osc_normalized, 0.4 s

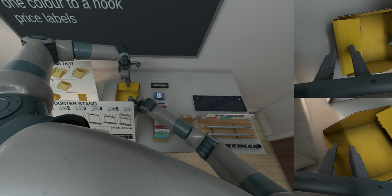R 400 306 19, 9 70 -71, 99 -12 1, 30. L 557 353 68, -1 0 -100, -94 -35 1, 35. Base. Head 23 60. Camera 112 26 782, 46 19 -87, 38 -92 0

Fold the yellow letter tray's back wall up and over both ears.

[0.000, 0.000, 0.000, 0.000, 0.000, 0.000, 0.53, -0.030, -0.013, -0.059, 0.000, 0.000, 0.000, 0.47, 0.000, 0.000, 0.000, 0.000, 0.000]
